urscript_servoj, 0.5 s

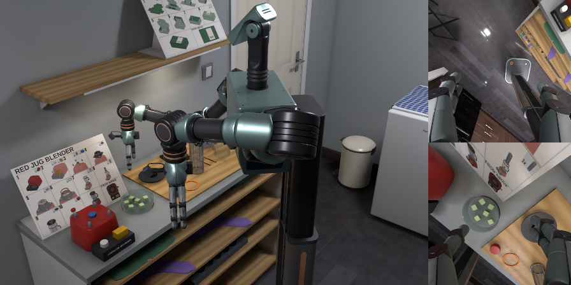R joints 25 31 82 36 -108 86, 526 -415 177, 2 11 -99, 3 -99 -11, 105, tips 0 -62 146, 12 61 147, -12 60 146. L joints 13 121 139 -59 77 -48, 314 326 446, 0 0 -100, 0 -100 0, 126, tips 0 75 145, 12 -74 147, -12 -74 147. Torso joints 882. Base. Camera 291 1334 1158, -7 -88 -46, -100 8 -2
servoj([0.4374, 0.5448, 1.4362, 0.6354, -1.8774, 1.5011]) # right
rq_move(42) # right
set_thumb([0.000, -0.062, 0.146]) # right
set_index([0.012, 0.061, 0.147]) # right
set_middle([-0.012, 0.060, 0.146]) # right
servoj([0.2269, 2.1062, 2.4249, -1.0365, 1.3419, -0.8418]) # left
rq_move(0) # left
set_thumb([0.000, 0.075, 0.145]) # left
set_index([0.012, -0.074, 0.147]) # left
set_middle([-0.012, -0.074, 0.147]) # left
set_torso([0.882])
set_base([0.000, 0.000, 0.0000])

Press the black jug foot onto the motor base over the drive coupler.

servoj([0.2155, 0.8975, 1.4621, 0.9556, -1.7130, 1.3756]) # right
rq_move(41) # right
set_index([0.012, 0.061, 0.146]) # right
set_middle([-0.012, 0.061, 0.146]) # right
servoj([0.2249, 2.1058, 2.4245, -1.0385, 1.3414, -0.8418]) # left
set_base([0.000, 0.000, 0.0002])
